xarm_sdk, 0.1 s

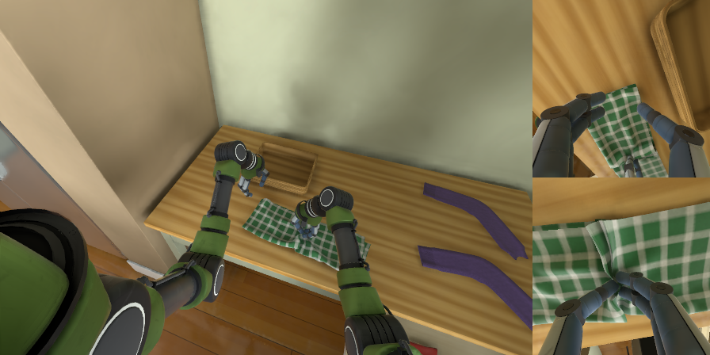R 593 65 775, 0 -2 -100, -11 -99 2, 0, tips 0 -12 144, 12 1 145, -12 2 145. L 662 286 855, 6 -1 -100, 85 -52 5, 43, tips 0 31 145, 12 -29 146, -12 -30 147. Base. Head 21 47. Camera 110 30 1566, 64 24 -73, 36 -93 0
right.set_servo_cartesian([593.1, 64.5, 775.5, 179.0, 0.1, -6.5])
right.set_gripper_position(0)
right.move_thumb(0.0, -12.0, 143.9)
right.move_index(11.5, 1.5, 145.4)
right.move_middle(-11.5, 2.4, 145.1)
left.set_servo_cartesian([662.5, 286.4, 854.9, 176.9, -1.3, 58.4])
left.set_gripper_position(289)
left.move_thumb(0.0, 30.6, 145.1)
left.move_index(11.5, -29.1, 146.4)
left.move_middle(-11.5, -29.5, 146.8)
base.move(0.0, 0.0, 0.0)
head.move(20.9, 46.9)

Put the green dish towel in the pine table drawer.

right.set_servo_cartesian([592.1, 53.9, 825.6, 179.4, -0.1, -6.4])
right.move_thumb(0.0, 15.4, 127.9)
right.move_index(11.5, -20.3, 132.2)
right.move_middle(-11.5, -18.1, 133.1)
left.set_servo_cartesian([662.1, 286.3, 855.1, 176.9, -1.3, 58.4])
left.move_thumb(0.0, 30.7, 145.1)
left.move_index(11.5, -29.5, 146.4)
left.move_middle(-11.5, -29.6, 146.7)
head.move(20.9, 47.1)
